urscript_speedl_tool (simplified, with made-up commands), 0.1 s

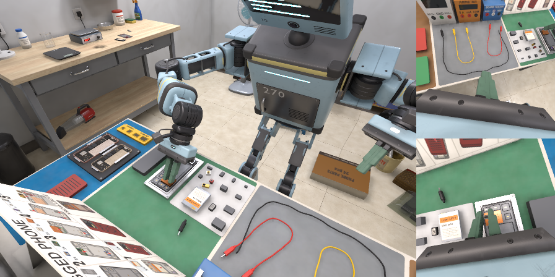R -125 551 473, -30 86 -41, -82 -1 58, 12. L 378 410 381, -55 77 -32, -50 1 87, 0. Base. Camera 1452, 0 64 77, 100 0 0

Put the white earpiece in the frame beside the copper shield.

right: speedl(in_tool([0.018, 0.004, 0.019, 0.00, 0.00, 0.00]), a=5)
right: rq_move(234)
left: speedl(in_tool([0.000, 0.000, 0.000, 0.00, 0.00, 0.00]), a=5)
left: rq_move(255)
set_base([0.000, 0.000, 0.00])
